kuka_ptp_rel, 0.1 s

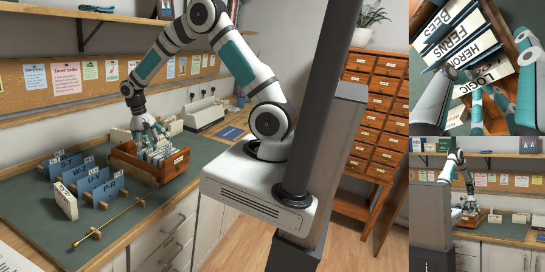R joints -1 38 99 -9 59 6, 544 -23 930, -27 -13 -95, 96 0 -27, 15, tips 0 -17 146, 89 -29 145, 8 12 146, -8 12 146, -89 -29 145. Torso joints 722. Base. Camera -109 713 1410, 44 -81 -39, -85 -51 10

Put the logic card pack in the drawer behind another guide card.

PTP_REL {A1 -0.13, A2 0.13, A3 -0.13, A4 -0.10, A5 0.19, A6 0.22}
GRIP(0.6)
SET_thumb({thumb_x 0.0, thumb_y 0.6, thumb_z -1.0})
SET_middle({middle_x 1.4, middle_y -0.2, middle_z 0.2})
SET_ring({ring_x -1.2, ring_y -0.2, ring_z -0.6})
